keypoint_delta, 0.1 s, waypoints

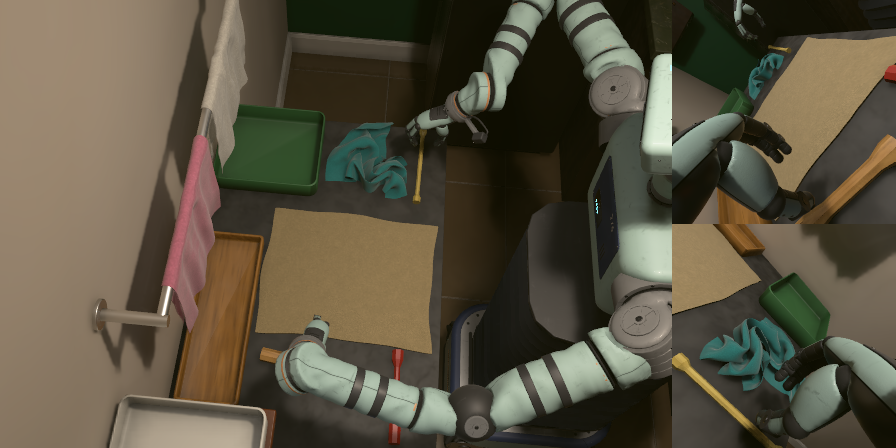R 218 1368 922, 0 100 0, -99 0 12, 33, tips 13 16 104, 18 63 105, 3 62 105. L -19 1364 451, -10 99 3, -22 0 -98, 43, tips 12 -11 104, 18 -67 105, 3 -68 106. Base. Camera 1471, 1 89 46, 100 -2 0

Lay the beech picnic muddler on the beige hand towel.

R500506500496499499505499499t500500500i500500499m500499499 L499505499497499496501500504t500500500i500500500m500500500 B501500500
